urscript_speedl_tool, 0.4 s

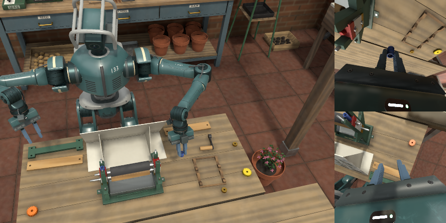R -525 1056 814, 30 90 -31, -73 1 -69, 37. L 126 1159 832, 13 94 -32, 93 0 38, 18. Base. Camera 1372, 4 73 69, 100 -5 0

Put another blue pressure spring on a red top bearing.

speedl(in_tool([0.000, 0.000, 0.000, 0.00, 0.00, 0.00]), a=5) # right
rq_move(169) # right
speedl(in_tool([-0.004, -0.229, -0.097, 0.10, 0.00, 0.24]), a=5) # left
rq_move(255) # left
set_base([0.000, 0.000, 0.000])
